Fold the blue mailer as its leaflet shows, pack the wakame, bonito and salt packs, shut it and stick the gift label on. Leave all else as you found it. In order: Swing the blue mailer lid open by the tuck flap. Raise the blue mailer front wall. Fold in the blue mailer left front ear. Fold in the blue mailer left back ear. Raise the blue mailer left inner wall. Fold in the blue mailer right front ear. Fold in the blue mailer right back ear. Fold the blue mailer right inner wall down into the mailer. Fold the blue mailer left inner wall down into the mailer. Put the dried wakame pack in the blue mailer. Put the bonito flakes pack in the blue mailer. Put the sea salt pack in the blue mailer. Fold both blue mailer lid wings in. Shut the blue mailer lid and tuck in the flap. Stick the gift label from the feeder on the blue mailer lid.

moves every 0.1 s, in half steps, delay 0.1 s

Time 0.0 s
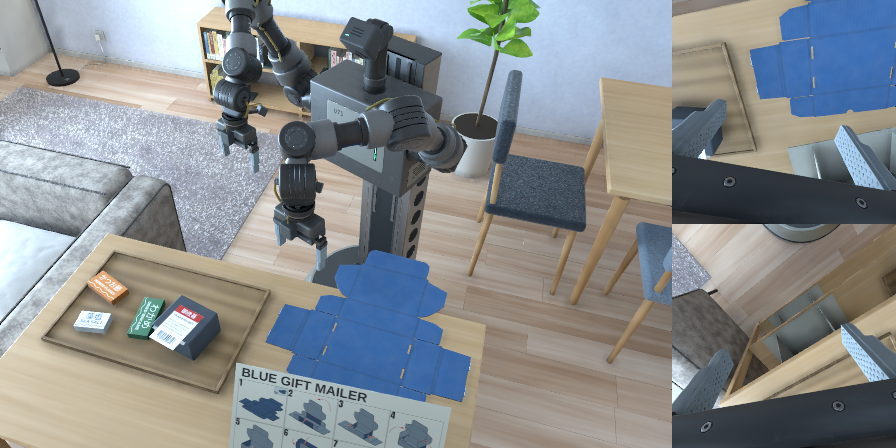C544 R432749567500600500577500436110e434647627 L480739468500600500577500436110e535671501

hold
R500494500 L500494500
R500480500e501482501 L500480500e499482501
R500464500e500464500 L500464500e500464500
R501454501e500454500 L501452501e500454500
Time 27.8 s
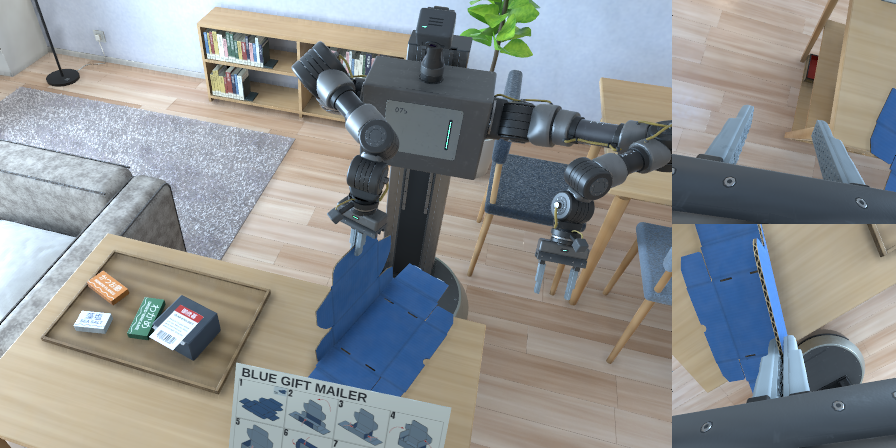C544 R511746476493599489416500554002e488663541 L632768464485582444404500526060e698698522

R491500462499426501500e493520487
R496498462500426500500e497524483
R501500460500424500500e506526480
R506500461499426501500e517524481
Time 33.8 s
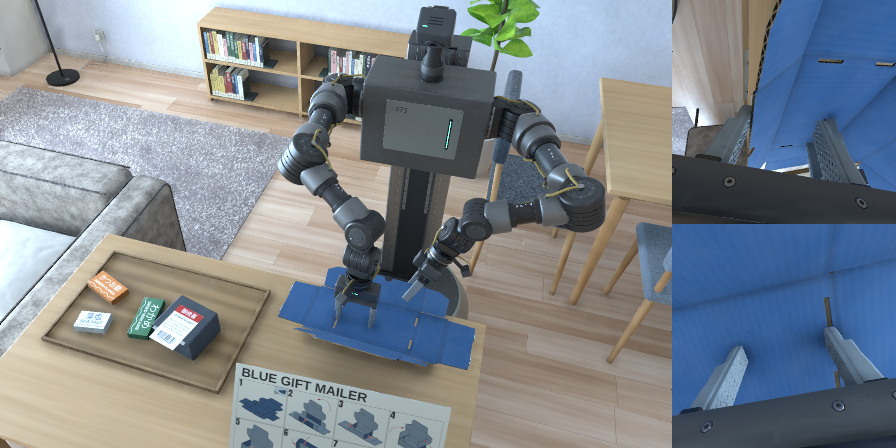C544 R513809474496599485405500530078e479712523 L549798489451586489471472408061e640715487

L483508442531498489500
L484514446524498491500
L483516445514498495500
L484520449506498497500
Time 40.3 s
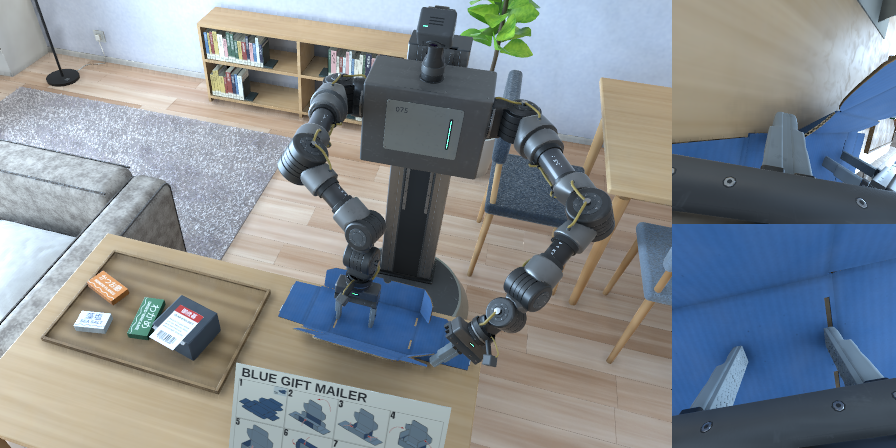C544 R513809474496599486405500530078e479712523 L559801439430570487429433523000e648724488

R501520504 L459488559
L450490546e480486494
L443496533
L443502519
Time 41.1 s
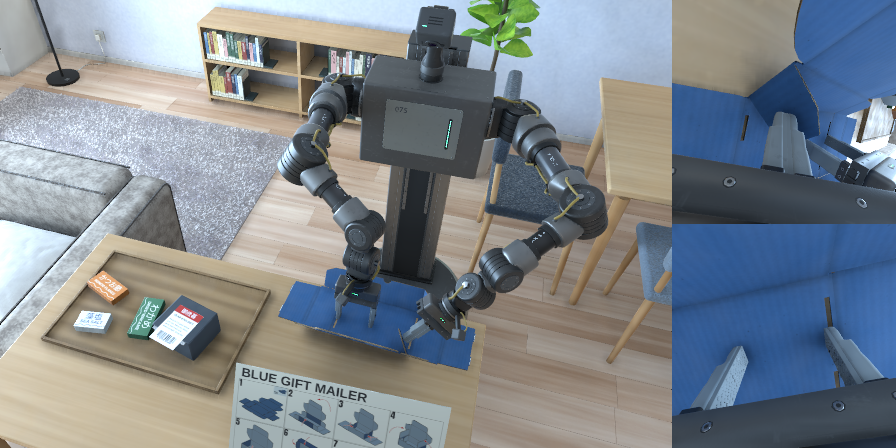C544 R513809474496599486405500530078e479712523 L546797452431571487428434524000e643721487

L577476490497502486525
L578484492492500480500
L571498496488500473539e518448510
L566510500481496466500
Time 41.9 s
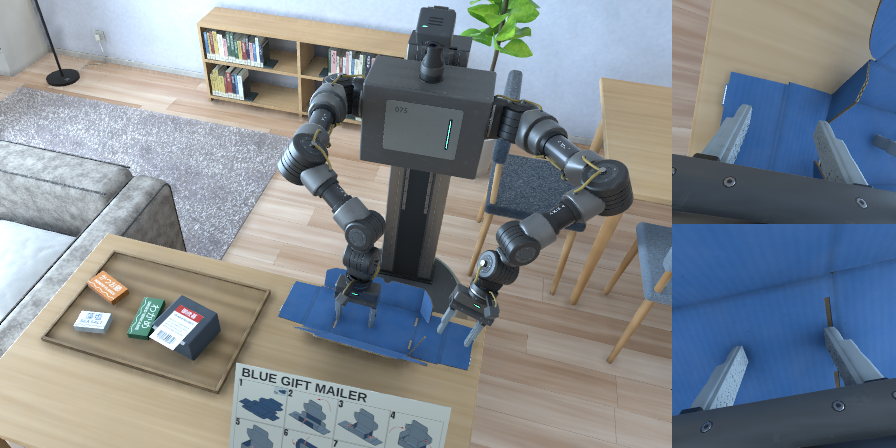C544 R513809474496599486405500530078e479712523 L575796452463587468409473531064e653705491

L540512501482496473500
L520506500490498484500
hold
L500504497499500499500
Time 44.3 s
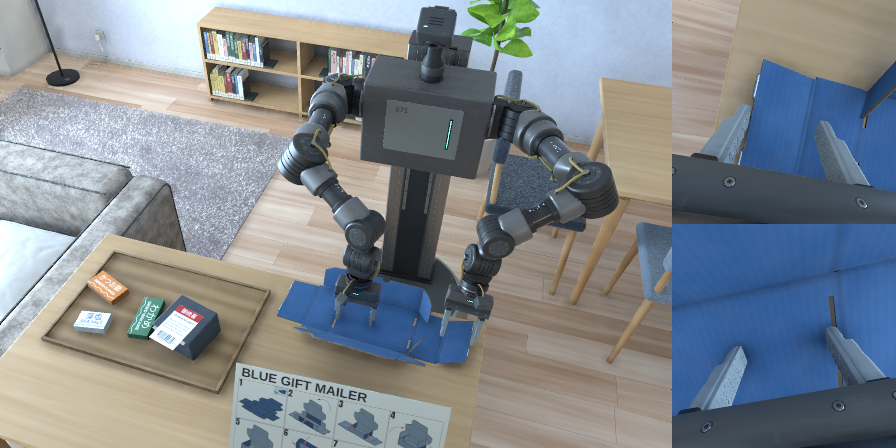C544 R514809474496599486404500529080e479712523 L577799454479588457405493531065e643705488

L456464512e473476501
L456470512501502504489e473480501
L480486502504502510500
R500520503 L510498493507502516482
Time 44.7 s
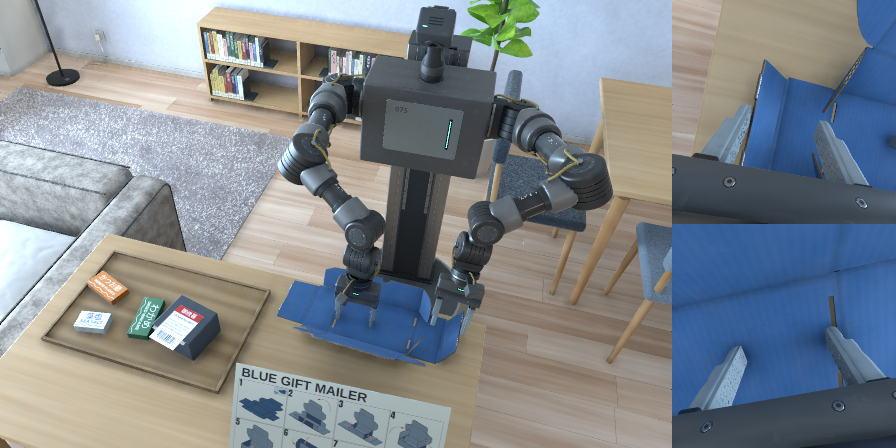C544 R514809474496599486404500529080e479712523 L570792457478588457405492531062e638700489

L537508487509500524500
L546512484511500531496
L544518485513500537500
L540526487513500540497
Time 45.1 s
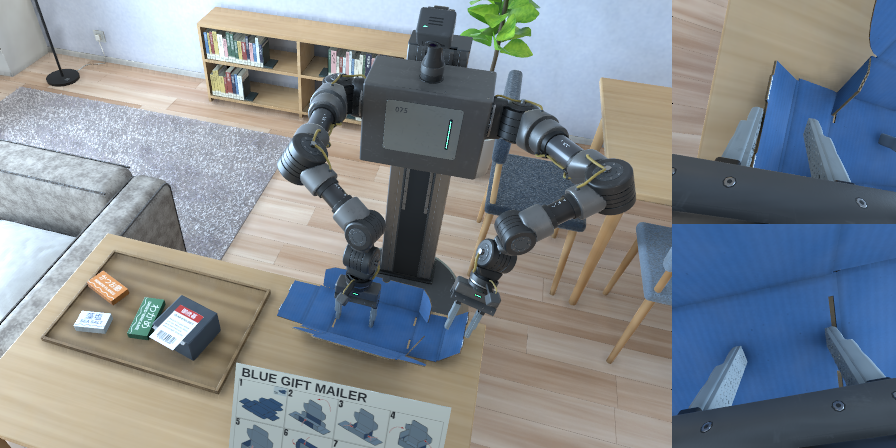C544 R514809474496599486404500529080e479712523 L577793454462585463409472530043e655705491

L536536491513500540500
L533542496512500538500
L526538498509500533500
L517530500508500526476
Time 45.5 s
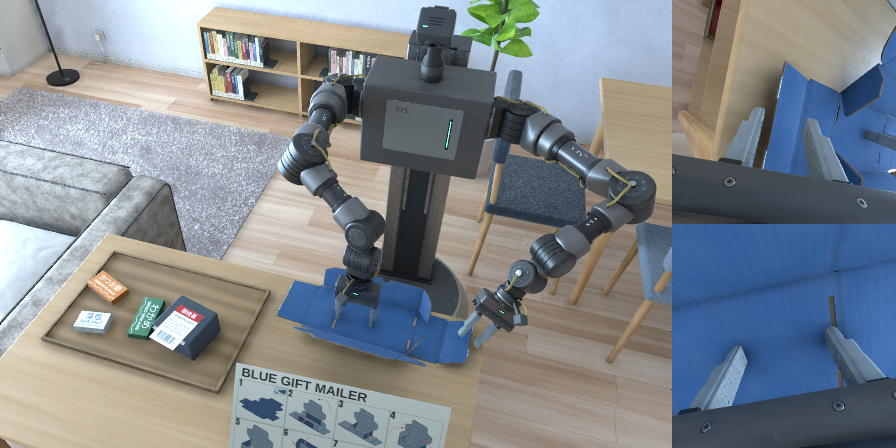C544 R514809474496599486404500529080e479712523 L585800453440574470420446526040e674719498

L491516505508502526500e517532512
L469504511509500527486e504528504
L460496511507500521500
L466490508503500511488
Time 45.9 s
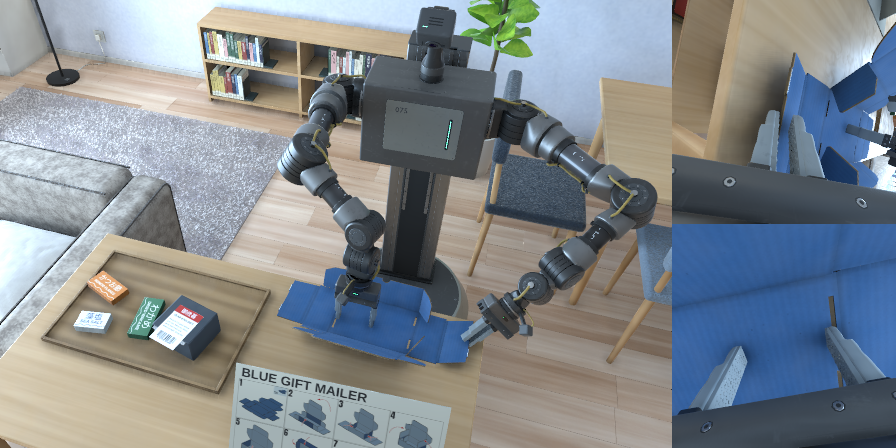C544 R514809474496599486404500529080e479712523 L582803455427564475432431522012e679727502

L482494504501500504500
L497508500
hold
hold
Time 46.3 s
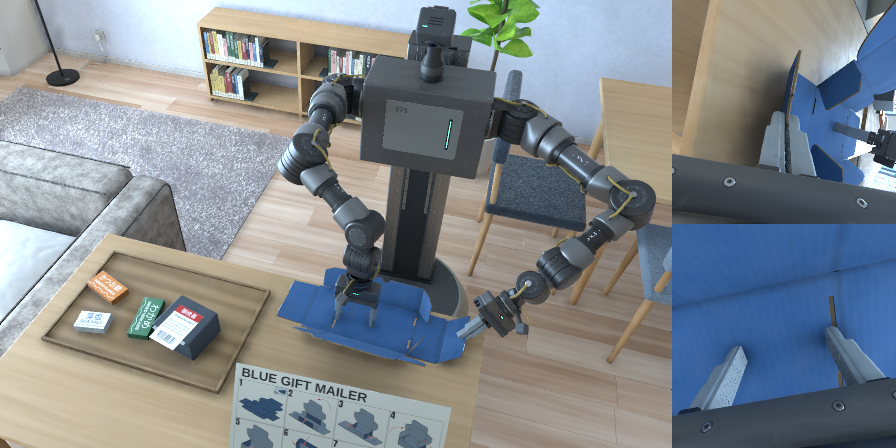C544 R513809474496599486404500529080e479712523 L580801456424560475435428522002e679728502

hold
L493496501497500486500
L487482504495500474500
L480466505492502466500
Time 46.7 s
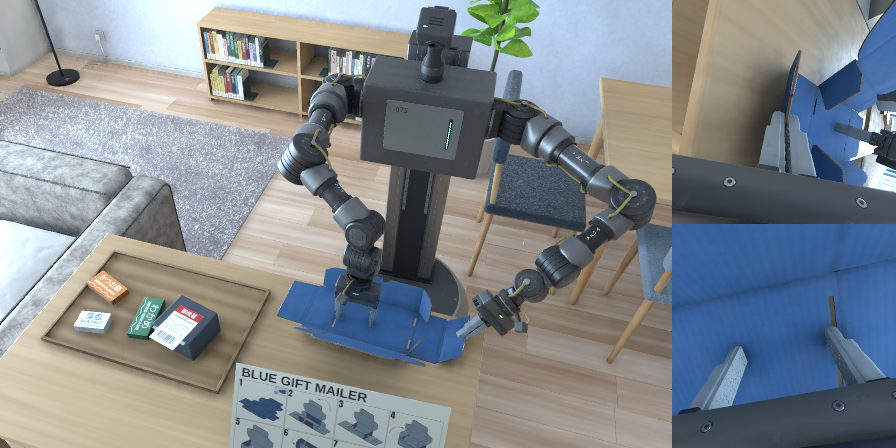C544 R514809474496599486404500529080e479712523 L579800456428564474431432523002e679727501

L474458508489502463500
L469458511489502463500
L464460512489502463500e414420469
L459464512491502464500
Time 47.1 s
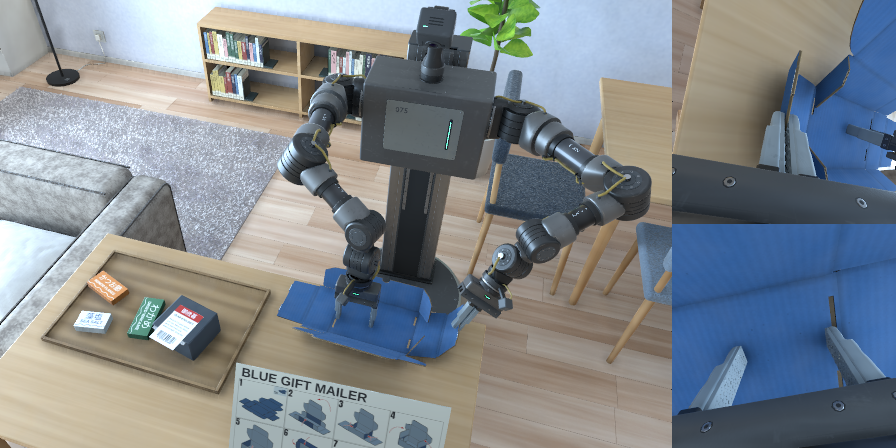C544 R514809474496599486404500529080e479712523 L575791457448579467415455528002e668713496

L456468512489502466500
L452470513491502467500
L449476516491502467500
L446482516491502467500
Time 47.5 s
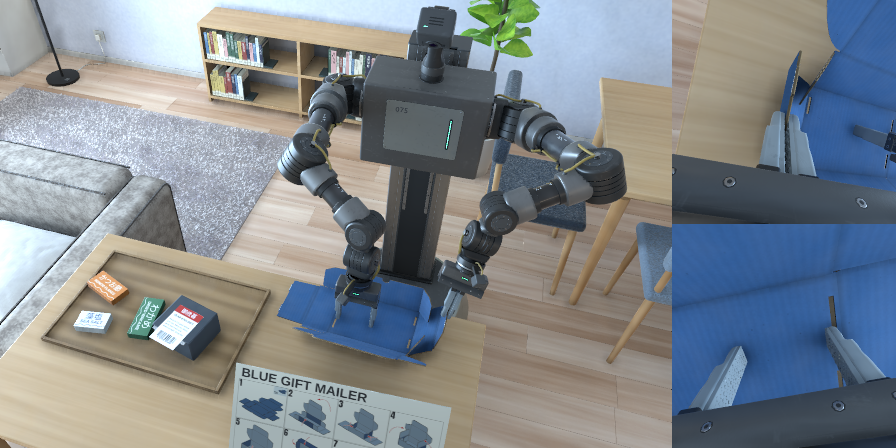C544 R514809474496599486404500529080e479712523 L567783460470587460406482530002e646697491

L443488516491502467500
L442496517489502469500
L445502517491502470500e364482526
L450508515492502474500
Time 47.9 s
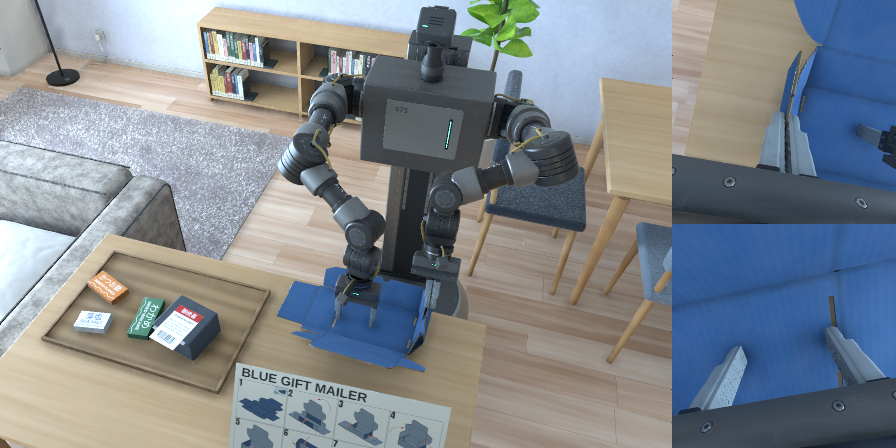C544 R514809474496599486404500529080e479712523 L557779463494588452405510530002e617687493

L463512511495502483522
L493512501500504500500
L520508492507504519533
L541484480509502530500
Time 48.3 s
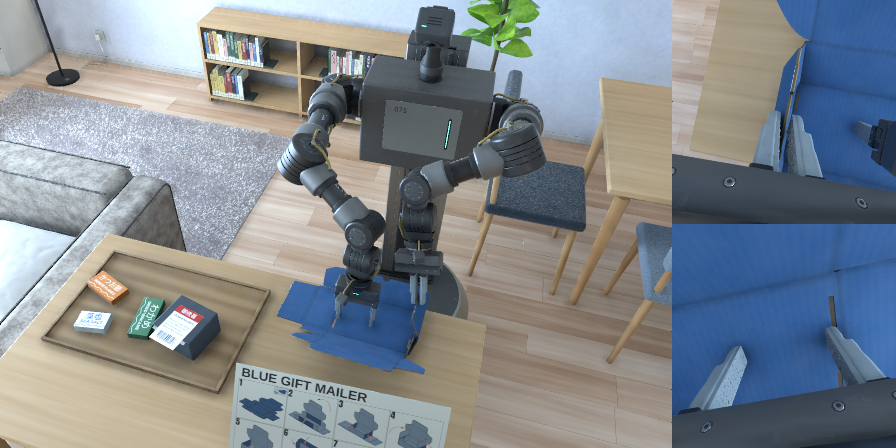C544 R514809474496599486404500529080e479712523 L553779465502587450407520531017e600685497

L544458480511500534500
L533448485509500527500
R500516503 L519454490508500514522
R501492501 L483484497517500500500
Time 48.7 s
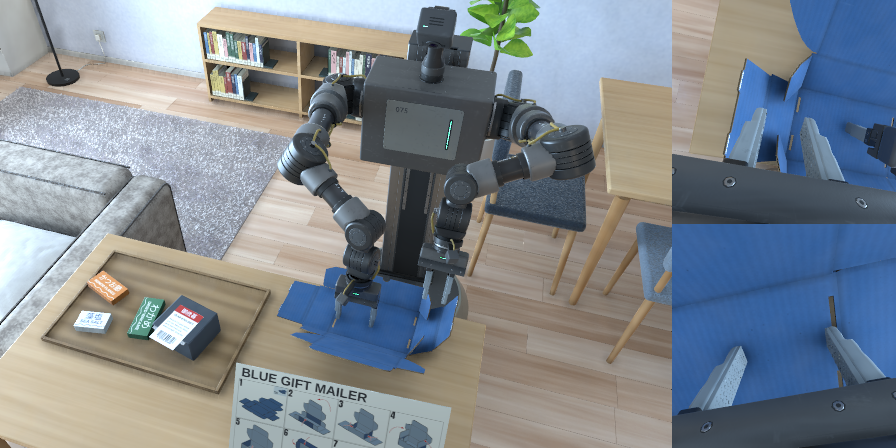C544 R514809474496599486404500529080e479712523 L561771462484588456405498532042e624683494

R501464501501502499494 L450514506528500489517
R499436501499504499500 L428536514537500484500e395520501
R496422507497504497473 L423546518539502482503
R493428521495504491500 L430560520531502486500
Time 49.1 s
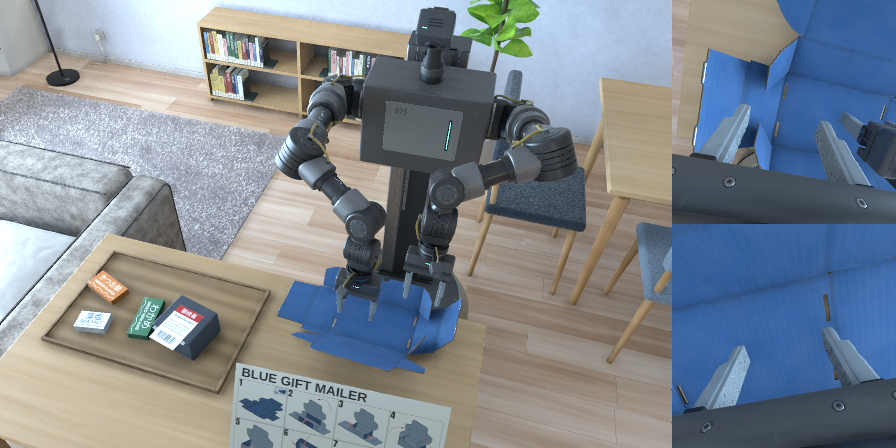C544 R514800474496599486405501530067e478707524 L550774464491597476405499531070e616684494

R489448532492504486470 L449572516520500492500
R486466544488502481500 L467584509510500496500
R483476552485502479471 L480586505504500499500
R482480556483502477500 L493574504
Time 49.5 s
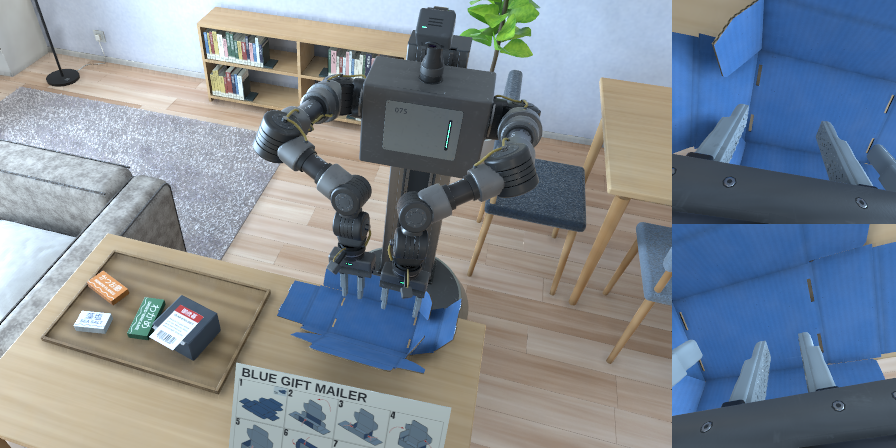C544 R511789482506597478406513532023e464700530 L540790467497599490405500532070e597696494

R483482558484502474484 L497556503500500500500
R483486563484502474500 L500530500
R483494575482502473500 L500512500
R484506590479504470500
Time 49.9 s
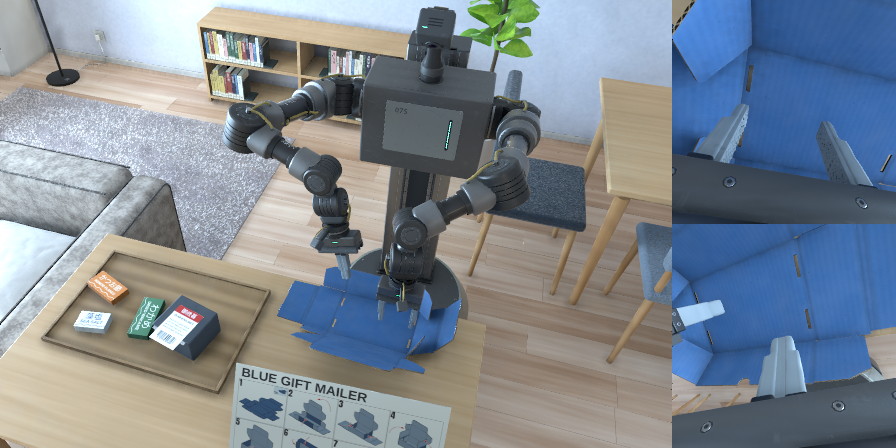C544 R508786495523591466411534530000e442703543 L540800467497599490405500532070e594705493

R487516599478506468500e398568607 L501500501
R488520589481504471500e416568600
R492518569486504480500e442562589
R496512540492502489500e465538553
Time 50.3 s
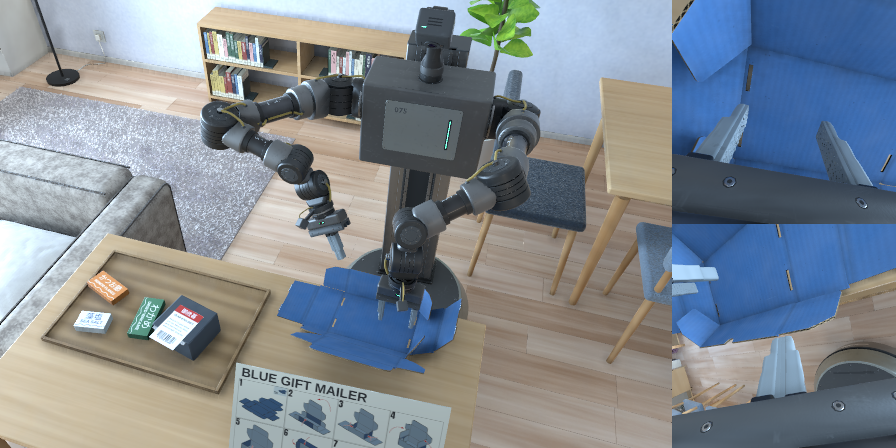C544 R505789514539579452421555527000e422715564 L540800467497599490405500532070e595705493

Re487514521
hold
hold
hold
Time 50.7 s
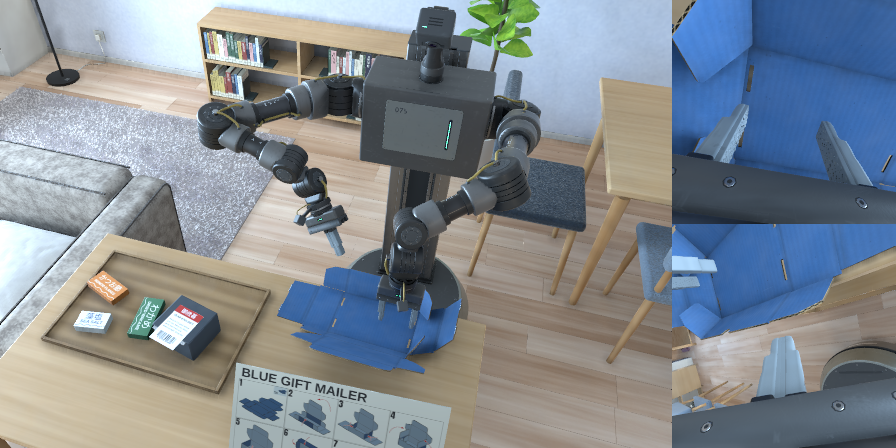C544 R504790517541576450423559526000e418720570 L540800467497599490405500532070e595705493

hold
L500498503
hold
hold
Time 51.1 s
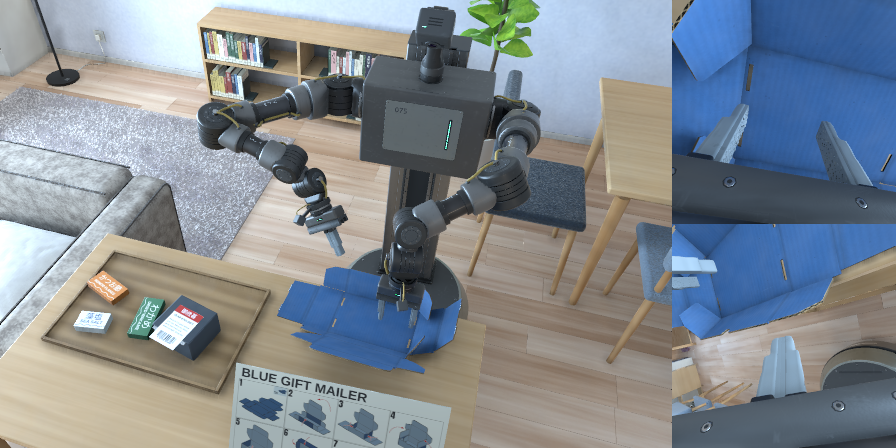C544 R504790517541576450423559526000e418720570 L540800467497599490405500532070e595705493

hold
L497524503
R500504500 L493546504
R496526499499500493500 L493546504
R489550497496500487500 L496530501
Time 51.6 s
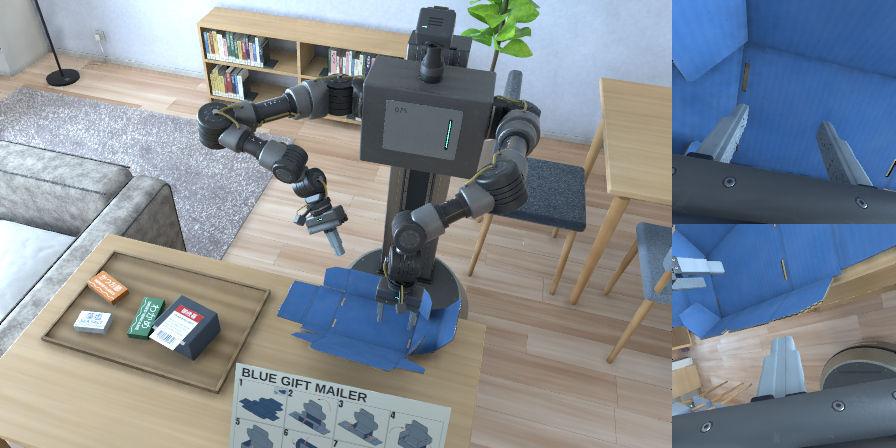C544 R504790517541576450423559526000e418720570 L539804468497599490405500532070e594708493

R483562491495500486500 L499526501
R483560480495500489500 L499526501
R482542464497500491500 L501522501
R481518452
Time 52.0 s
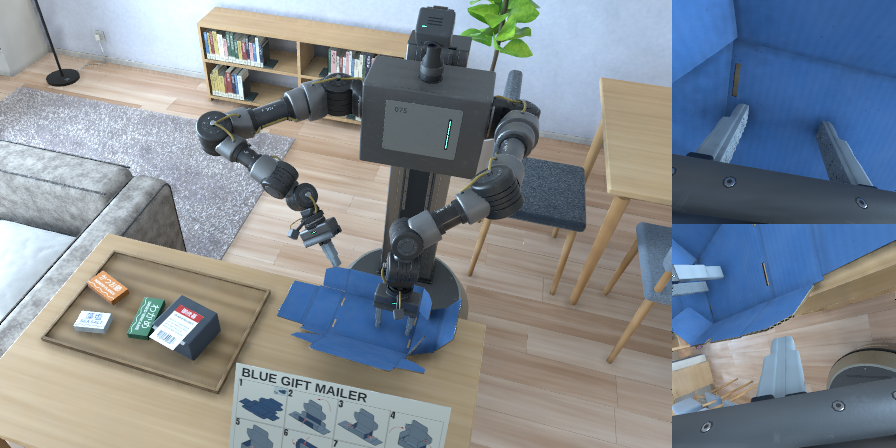C544 R502801515548571448429566524000e415733578 L539809468497599490405500532069e593712493

R483494442500500500500
R490480440
R505476439
R524478441e524480447
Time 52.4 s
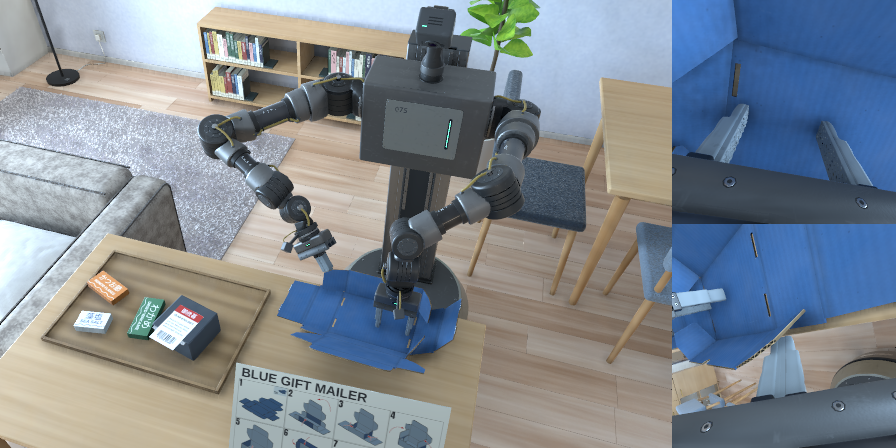C544 R499801504549570448429567523000e416733575 L539809468497599490405500532069e593712493

R541484450
R549490461
R547498477
R534500486
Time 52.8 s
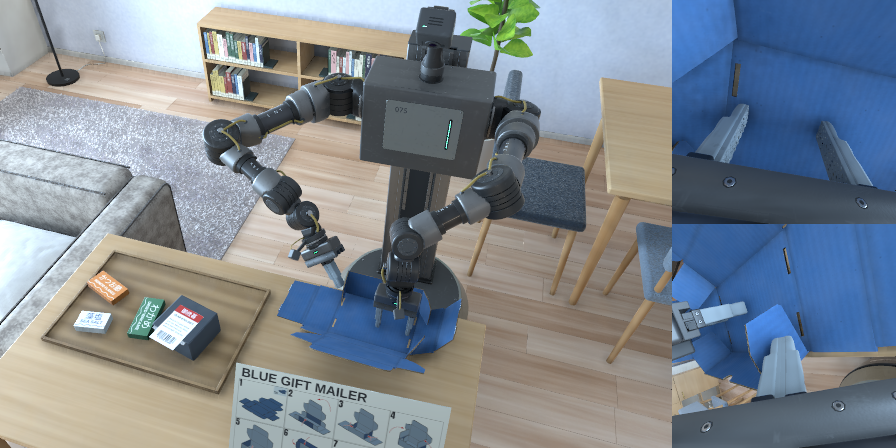C544 R506798495549570448429567524000e422731564 L539809468497599490405500532069e593712493

R493496504
R450486515
R416482511
R404486495e462480564
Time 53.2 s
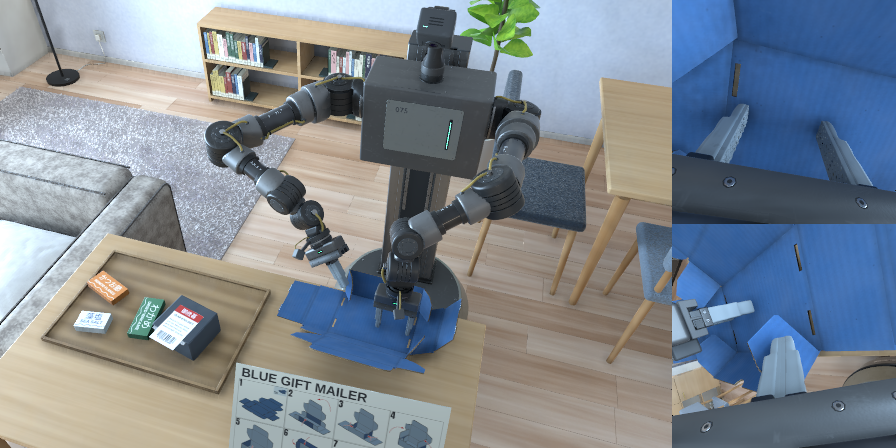C544 R505796495548570448429567524000e421730565 L539809468497599490405500532069e592712493

R400496463e477484542
R406510435e496490507
R414522416
R425528408
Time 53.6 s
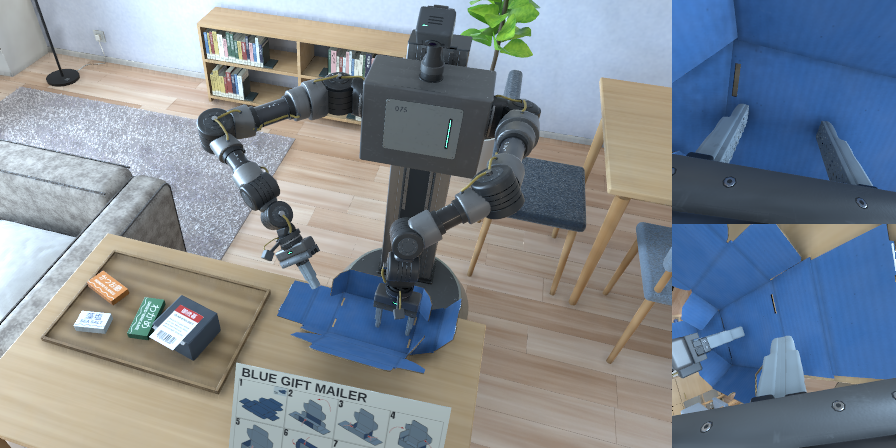C544 R485795489549570448429567523000e417727573 L539809468496599489405500532069e593712493

R441534404
R455540404
R472540410
R490534423
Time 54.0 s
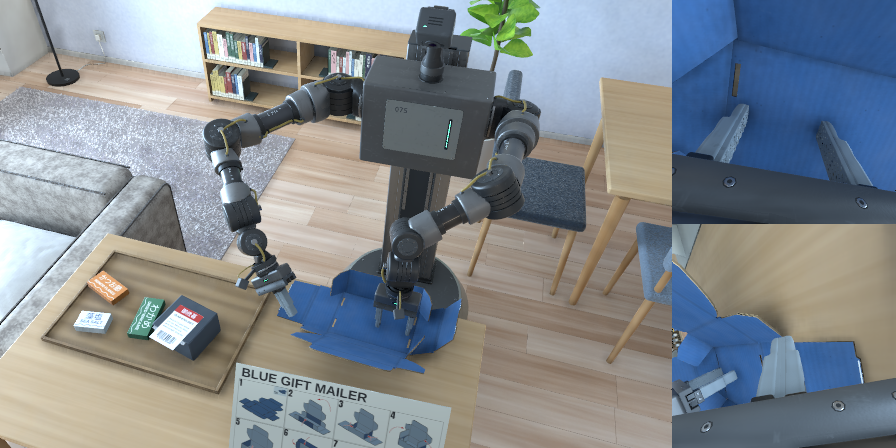C544 R472801470549570448430567523000e423731563 L539809468497599490405500532069e593712493

R518520449
R540504475
R547486505
R542478529e484480512
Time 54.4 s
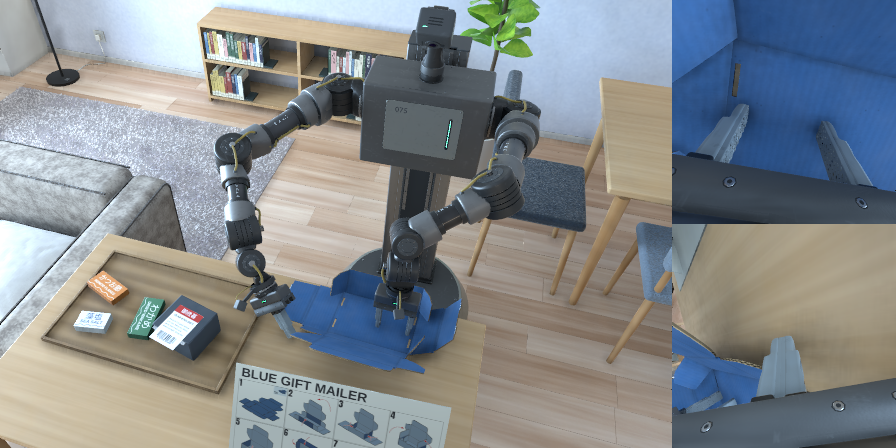C544 R474805459549570448429567523000e430734553 L539809468497599490405500532069e592712493

R545476538
R560482536 L501522501
R566482528
R568484521 L503522500
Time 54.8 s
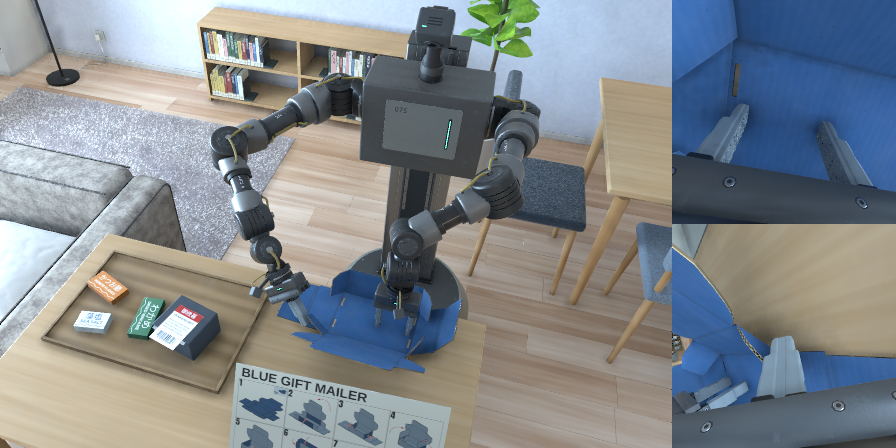C544 R484800466548570447429567524000e427730557 L539809468496599490405500532069e593712493

R569488506
R567494491 L501522501
R554502481
R537506481
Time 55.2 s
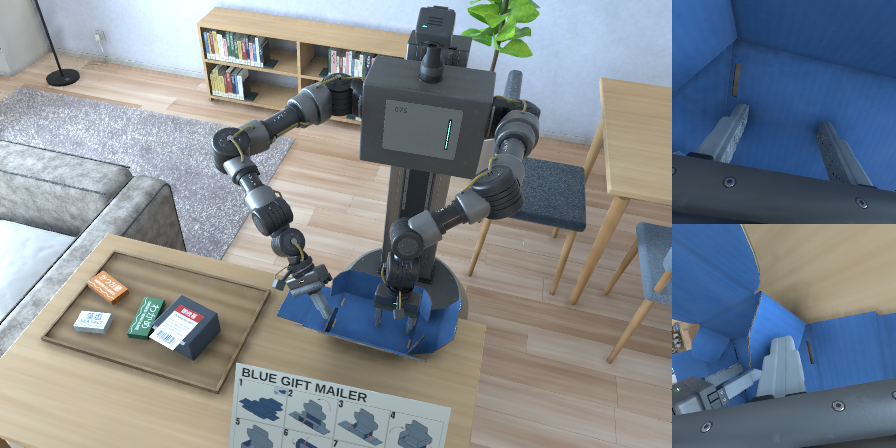C544 R498797468548570447429567524000e430730553 L539809468497599490405500532069e593712493

R499498499501498501500
R464486518504498504510
R440478533505498509508
R434478541507498513525e467456535
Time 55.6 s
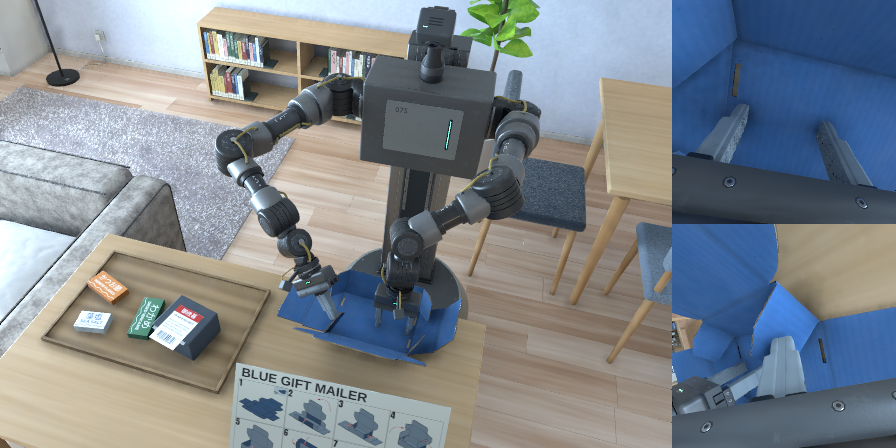C544 R499796468548571449428565524000e431729552 L539809468497599490405500532069e592712493

R436486543505500520500 Le497510500
R440496541505502528538
R445510541505504540500
R450520540505504548540
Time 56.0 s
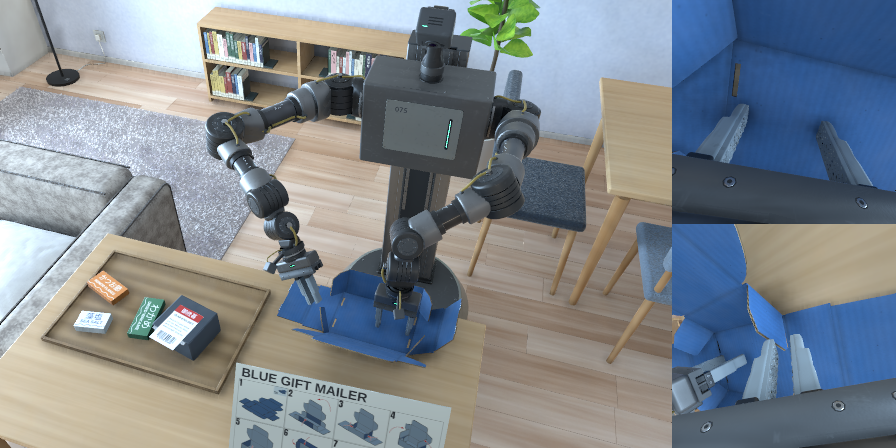C544 R486792477537579451420554526021e425720559 L539809468497599490405500532069e592711493

R453522540503504550528
R454522539503506550500
R460518533502504542500
R470512521502504531500
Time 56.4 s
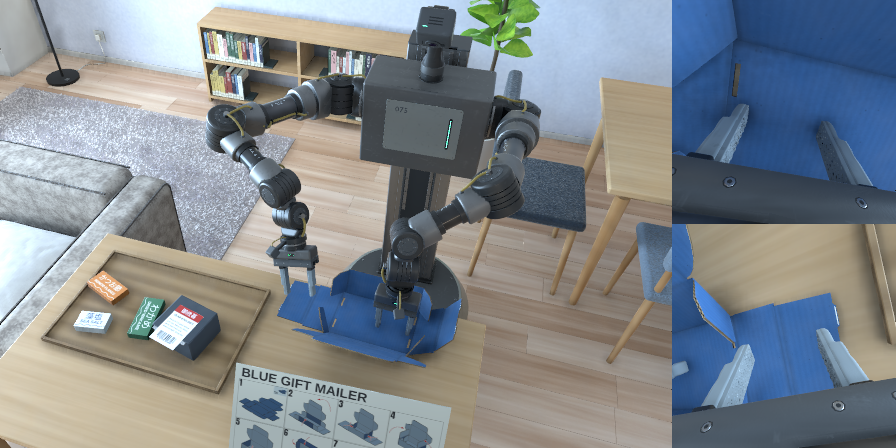C544 R476796487507588452407523530064e427714557 L539809468497599490405500532069e592711493

R481508510501502518500
hold
R499502499501500501500
hold
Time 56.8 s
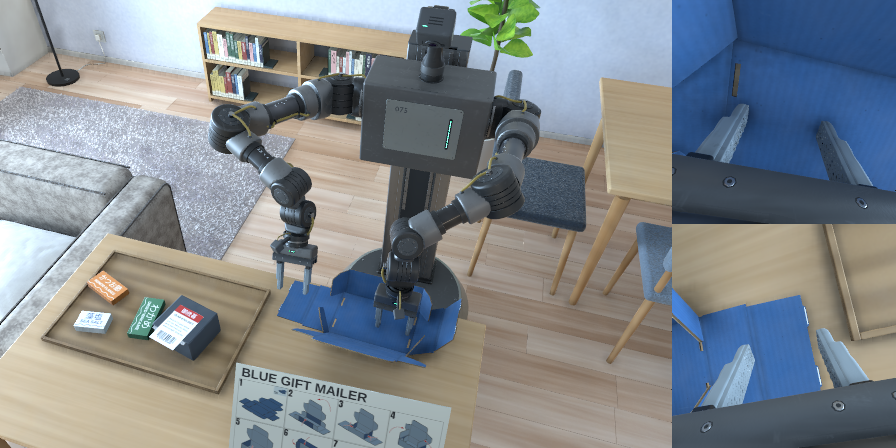C544 R472797490493588452405509531064e429712554 L539809468497599490405500532069e592711493

R500508497
R500532497
R500554497
R499552499
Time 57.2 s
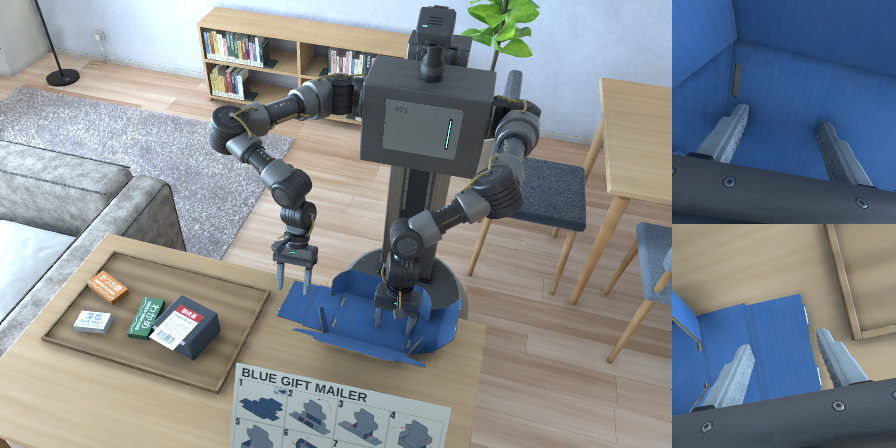C544 R472800490493588453405509531064e430713553 L539809468496599490405500532069e592711493

R499534499500502500500
R500522497
R503516497
R509510495e509498489
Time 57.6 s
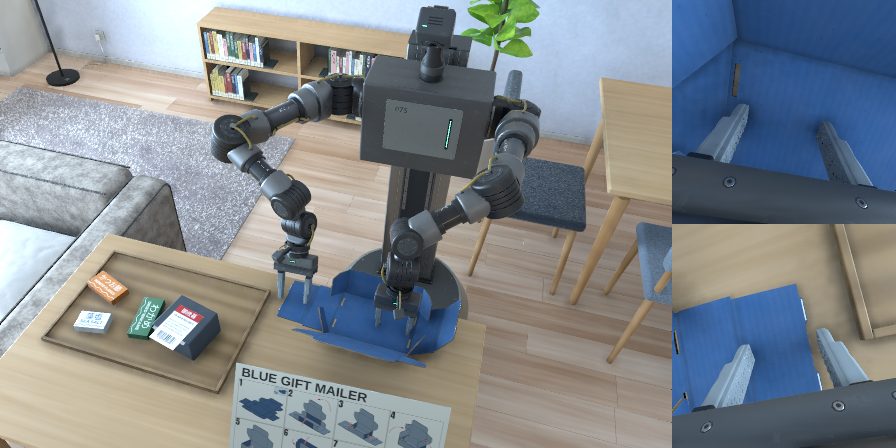C544 R472808490492588453406509532064e430719552 L539809468496599490405500532069e592711493

R519508493
R527508491
R527508488
R523500489 L503522500
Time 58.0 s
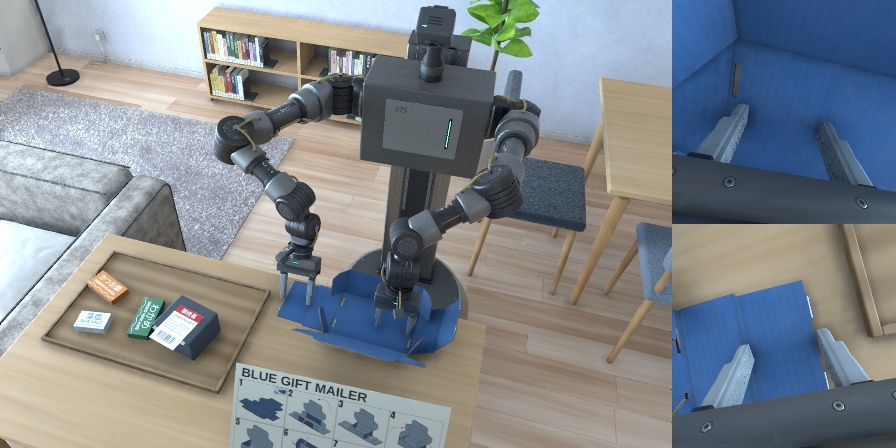C544 R474808490491588453406507533066e433718550 L539809468496599489405500532070e592711493

R521490490
R520478489
R520470489
R523464489
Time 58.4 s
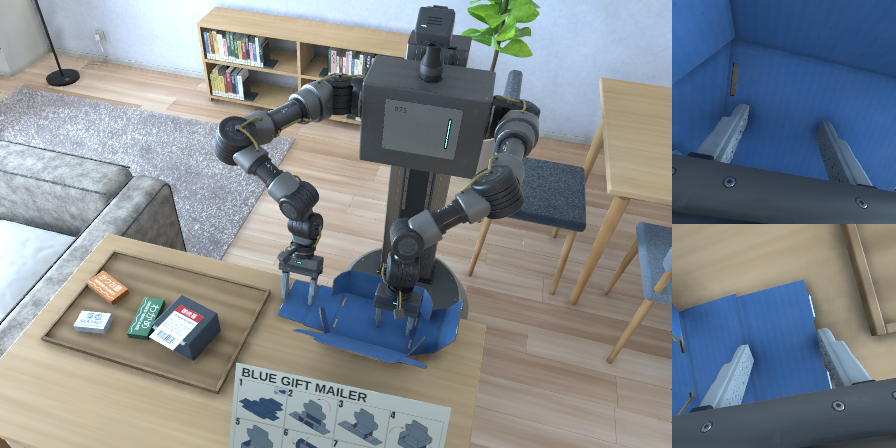C544 R475806489490588454406507533066e434717548 L539809468497599490405500532069e593711493

R526462489
R530460488
R536462485
R541466482 L499522501
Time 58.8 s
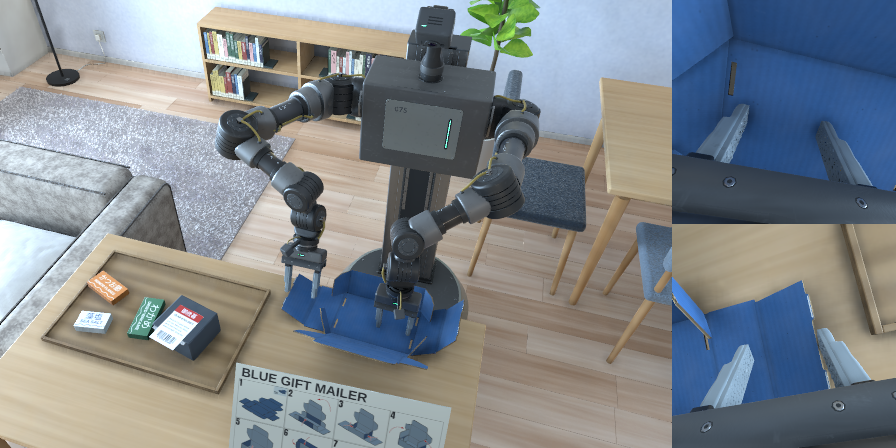C544 R478798488490588453406507533066e436711547 L539809468497599490405500532069e593711493

R540472484499498496489
R517484492497498491500
R489498500496498484482
R466510508492500474500
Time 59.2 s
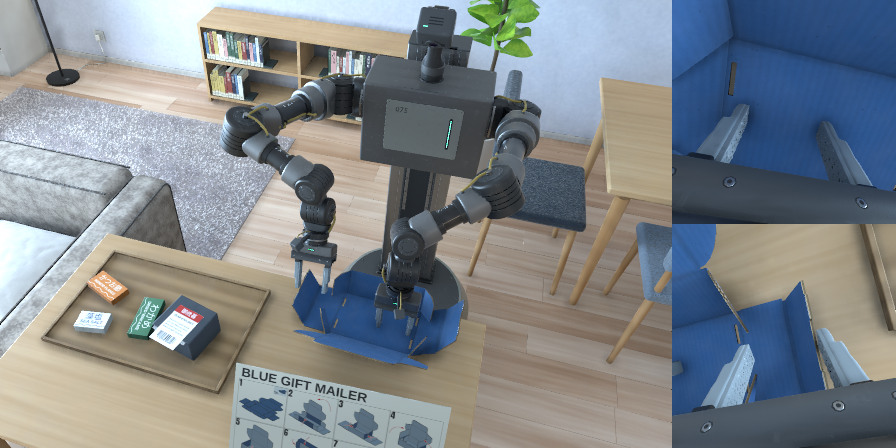C544 R484791486493588453406509532059e439707545 L539809468496599490405500532069e592711493

R456514512489500466496e412542596
R456518515488500462500e415548607
R459524515487498460497
R464536515487498460500
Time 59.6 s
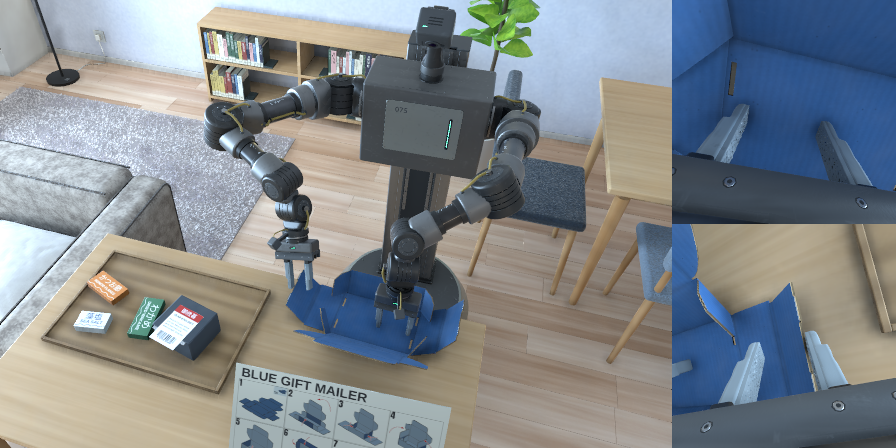C544 R476794489511584447410531531043e423715562 L539809468497599490405500532069e593711493

R470544515487500460500
R477540514488500467500
R487530510491500473476
R510516499491500473500
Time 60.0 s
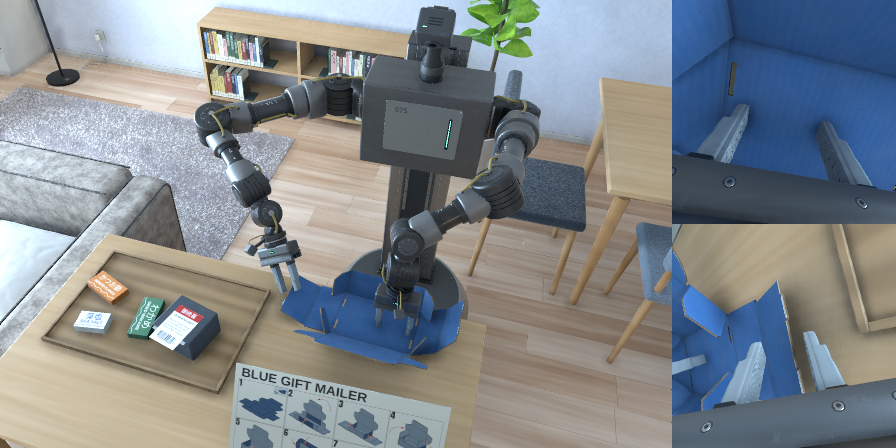C544 R470801493532573440422556526040e413728581 L539809468497599490405500532069e593711493

R530506488491500473486
R536494485495500480500
R531488486497500489488
R517494492
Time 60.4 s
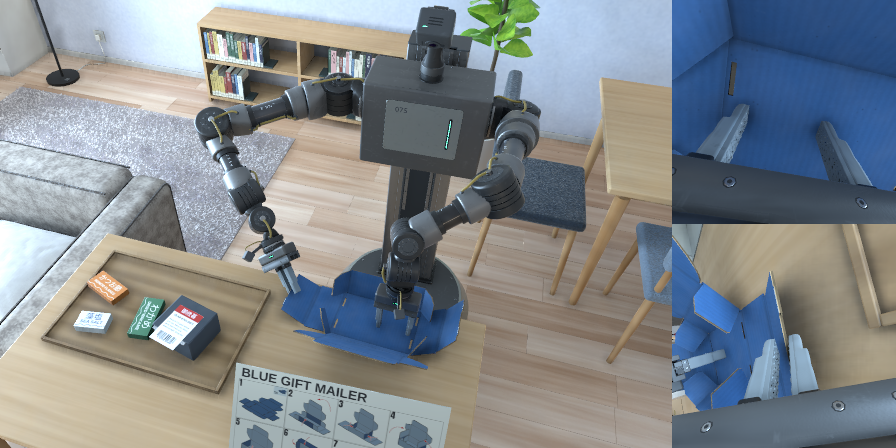C544 R474802492544563436433570523012e412733585 L539809468497599490405500532069e593711493

R503508497
hold
R503510497500500500500 L500522500
hold
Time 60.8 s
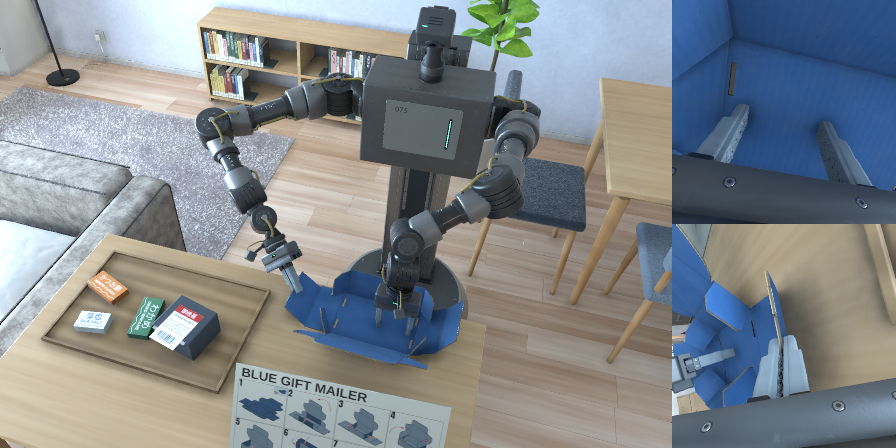C544 R475801491545561435434572522002e413733585 L539809468497599490405500532069e593711493

hold
R509496495505500511500
R516480493509500524500
R523464492512500530500e517444445
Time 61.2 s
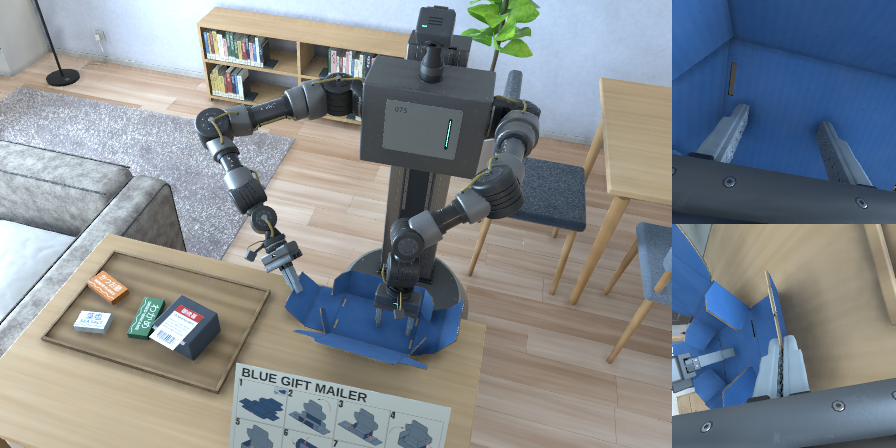C544 R476800491544563435432570522002e413733584 L539809468497599490405500532069e593711493

R527458491512498533500 L499522501
R533460488514498534500
R536462485514498534500
R541464482512498533500 L500522500
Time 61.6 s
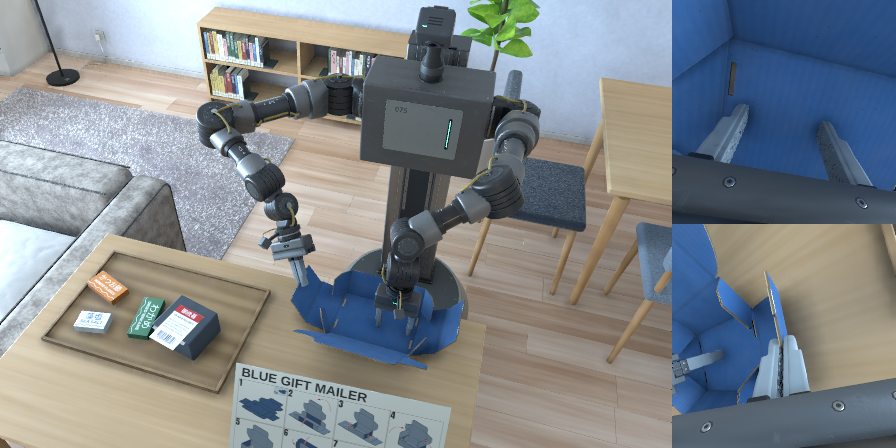C544 R480792490525577442417548529002e418720570 L539809468497599490405500532069e593711493

R546468481512498533500
R550472480512498533500
R551478478512498533500
R551484478511498531500e612444420
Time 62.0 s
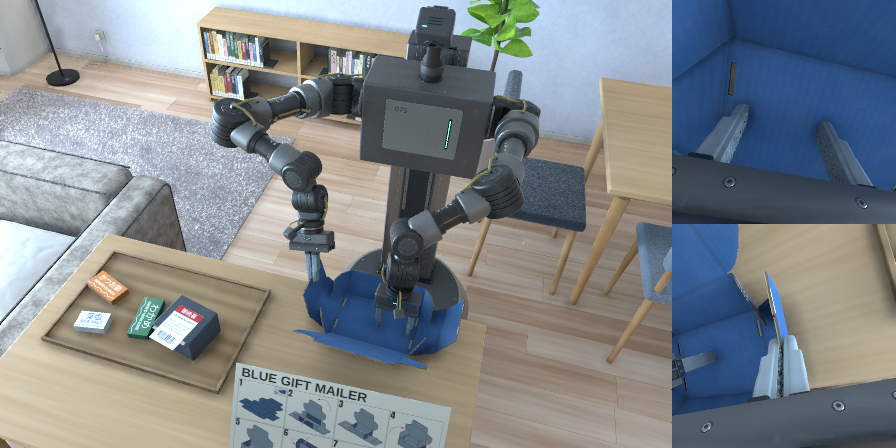C544 R487783488502586449408521532002e435704549 L539809468497599490405500532069e593711493

R554490478512498530500e626442429
R558496477512498530500e641440439 L500522500
R558502477511498531500e651446449
R550508480509498527500e636458466
